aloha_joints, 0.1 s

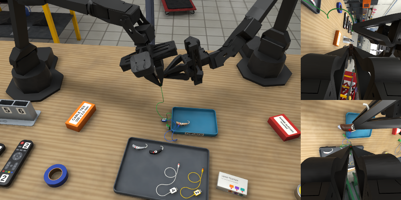R joints 60 20 72 4 68 64, 315 -4 189, 12 34 -93, 7 94 35, 4. L joints 56 4 127 136 34 121, 268 21 183, 18 -96 -23, 1 -23 97, 8. Camera 826 -71 633, -71 6 -71, 9 100 -1
[0.974, 0.063, 2.212, 2.370, 0.598, 2.116, 0.12, 1.046, 0.353, 1.249, 0.068, 1.179, 1.124, 0.06]

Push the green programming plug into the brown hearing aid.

[0.974, 0.063, 2.211, 2.370, 0.598, 2.116, 0.00, 1.063, 0.340, 1.277, 0.063, 1.161, 1.137, 0.00]
